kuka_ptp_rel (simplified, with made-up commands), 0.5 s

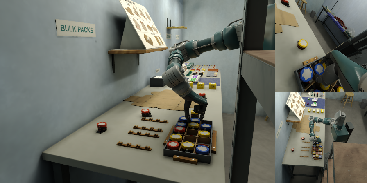R joints 73 39 -101 119 -79 95 63, 278 -107 41, -2 0 -100, -94 -33 2, 25, tips 15 19 124, 14 73 125, 6 45 62, -10 43 56, -22 42 51. Torso joints 695. Base. Camera 427 739 367, 11 -97 -23, -99 -11 -3

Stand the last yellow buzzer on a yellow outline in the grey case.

PTP_REL {A1 1.58, A2 1.46, A3 1.10, A4 1.93, A5 1.92, A6 1.26, A7 0.56}
GRIP(31.3)
SET_thumb({thumb_x -0.1, thumb_y -3.6, thumb_z 0.1})
SET_index({index_x -0.2, index_y 4.9, index_z 0.2})
SET_middle({middle_x 0.0, middle_y -1.0, middle_z 6.1})
SET_ring({ring_x 0.1, ring_y -3.2, ring_z 3.4})
SET_little({little_x -0.6, little_y 0.5, little_z 2.9})
